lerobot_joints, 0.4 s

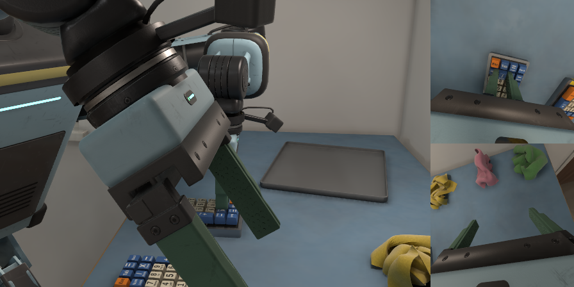R joints -24 146 61 80 -71 55 18, 690 -207 209, 52 22 -83, 39 -92 1, 110. L joints 134 49 -100 123 -83 86 99, 428 198 43, 0 0 -100, 44 -90 0, 17. Torso joints 342. Base. Camera 805 -443 363, -50 82 -28, 85 52 1
{"right_j1.pos": -23.9, "right_j2.pos": 145.6, "right_j3.pos": 61.2, "right_j4.pos": 79.5, "right_j5.pos": -71.5, "right_j6.pos": 55.3, "right_j7.pos": 17.8, "right_grip.pos": 100, "left_j1.pos": 134.4, "left_j2.pos": 48.8, "left_j3.pos": -99.7, "left_j4.pos": 123.3, "left_j5.pos": -83.1, "left_j6.pos": 85.6, "left_j7.pos": 99.5, "left_grip.pos": 16, "t1.pos": 341.7, "forward.pos": 0.0, "left.pos": 0.0, "turn_left.pos": 0.0}

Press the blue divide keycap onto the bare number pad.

{"right_j1.pos": -23.9, "right_j2.pos": 145.6, "right_j3.pos": 61.2, "right_j4.pos": 79.5, "right_j5.pos": -71.5, "right_j6.pos": 55.3, "right_j7.pos": 17.8, "right_grip.pos": 100, "left_j1.pos": 134.5, "left_j2.pos": 48.6, "left_j3.pos": -99.6, "left_j4.pos": 123.2, "left_j5.pos": -82.9, "left_j6.pos": 85.7, "left_j7.pos": 99.5, "left_grip.pos": 29, "t1.pos": 341.7, "forward.pos": 0.1, "left.pos": 0.0, "turn_left.pos": 0.0}
